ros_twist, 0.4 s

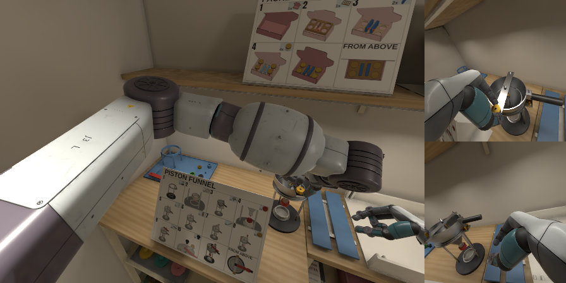R 518 -445 175, 27 71 -65, 93 -36 0, 10, tips 21 37 153, 23 80 154, 8 54 93. L 567 -244 268, 15 -20 -97, -83 -56 -1, 11, tips 22 -34 154, 24 -76 156, 9 -54 93. Base. Camera 139 10 695, 85 9 -52, 10 -99 0

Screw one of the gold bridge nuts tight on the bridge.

right_twist: {linear: {x: 0.000, y: 0.000, z: 0.000}, angular: {x: 0.00, y: 0.00, z: 0.00}}
right_gripper: {position: 0.010}
right_thumb: {thumb_x: 0.000, thumb_y: 0.000, thumb_z: 0.000}
right_index: {index_x: 0.000, index_y: 0.000, index_z: 0.000}
right_middle: {middle_x: 0.000, middle_y: 0.000, middle_z: 0.000}
left_twist: {linear: {x: 0.001, y: 0.000, z: -0.001}, angular: {x: 0.00, y: 0.00, z: -0.49}}
left_gripper: {position: 0.000}
left_thumb: {thumb_x: 0.000, thumb_y: -0.021, thumb_z: -0.002}
left_index: {index_x: 0.001, index_y: 0.018, index_z: -0.004}
left_middle: {middle_x: 0.000, middle_y: 0.000, middle_z: -0.015}
cmd_vel: {linear: {x: 0.000, y: 0.000}, angular: {z: 0.000}}
